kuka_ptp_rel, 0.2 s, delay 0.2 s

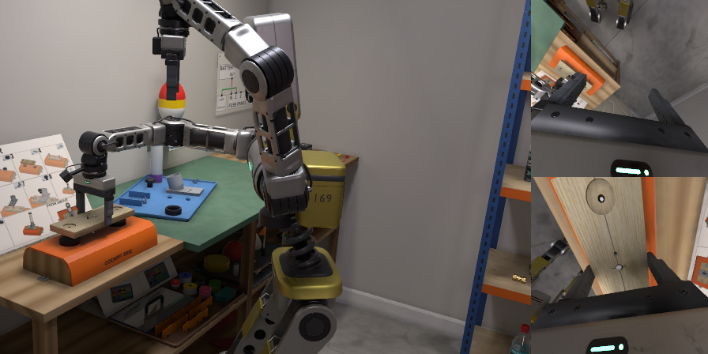R joints 92 23 -90 74 -88 91 -4, 527 -104 116, 0 0 -100, 83 -56 0, 89. L joints 168 22 -124 74 155 -115 44, 308 147 514, 0 0 -100, 0 100 0, 110. Torso joints 407. Base. Camera 241 1430 696, -11 -95 -28, -99 10 7

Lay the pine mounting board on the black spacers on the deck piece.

R: PTP_REL {A1 -0.47, A2 0.01, A3 -0.22, A4 0.03, A5 -0.31, A6 -0.50, A7 0.01}
R: GRIP(78.6)
